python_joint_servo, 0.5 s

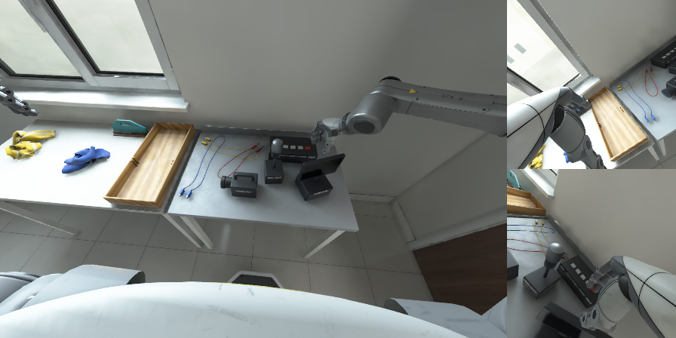R joints 73 69 -75 107 -115 51 -135, 614 -203 279, -1 0 -100, 95 32 -1, 45, tips 14 20 134, 25 81 136, 6 82 135, -11 82 131. L joints -25 76 66 129 92 -95 22, 366 567 510, 0 0 -100, -100 0 0, 104, tips 9 10 133, 25 -112 135, 7 -113 135, -11 -113 131. Torso joints 851. Base. Head 5 52. Camera 129 8 741, 60 5 -79, 9 -100 0
right.servo_j([1.269, 1.205, -1.317, 1.861, -2.001, 0.891, -2.363])
right.gripper.move(0.045)
right.move_thumb(0.014, 0.020, 0.134)
right.move_index(0.025, 0.081, 0.136)
right.move_middle(0.006, 0.082, 0.135)
right.move_ring(-0.011, 0.082, 0.131)
left.servo_j([-0.438, 1.328, 1.144, 2.244, 1.611, -1.655, 0.379])
left.gripper.move(0.104)
left.move_thumb(0.009, 0.010, 0.133)
left.move_index(0.025, -0.112, 0.135)
left.move_middle(0.007, -0.113, 0.135)
left.move_ring(-0.011, -0.113, 0.131)
torso.move(0.851)
base.move(0.000, 0.000, 0.000)
head.move(0.090, 0.916)

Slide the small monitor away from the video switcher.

right.servo_j([1.186, 1.252, -1.340, 1.852, -2.025, 0.780, -2.429])
right.move_thumb(0.013, 0.020, 0.134)
right.move_ring(-0.011, 0.083, 0.131)
left.servo_j([-0.438, 1.329, 1.143, 2.244, 1.610, -1.655, 0.379])
